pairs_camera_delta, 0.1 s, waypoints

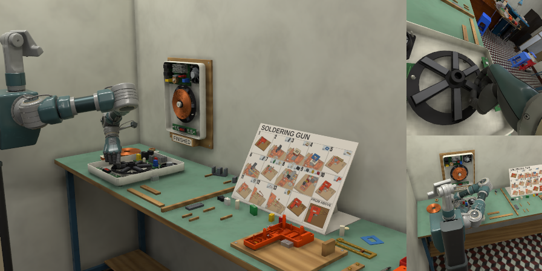R -369 143 2003, 8 97 23, 15 22 -97, 3, tips 18 34 106, 18 60 107, 7 44 63, -10 42 56, -22 42 51. Base. Camera 605, -1 -98 -22

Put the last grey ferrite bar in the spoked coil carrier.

position x=-1 y=+3 z=+0 rotation rx=+0.0 ry=-0.1 rz=+0.7 grip=-3 thumb thumb_x=+0 thumb_y=+1 thumb_z=-1 index index_x=+0 index_y=-2 index_z=-1 middle middle_x=+0 middle_y=+0 middle_z=+0 ring ring_x=+0 ring_y=-1 ring_z=+1 little little_x=+1 little_y=-1 little_z=+1 | base forward=+0 left=+0 turn_left=+0.0
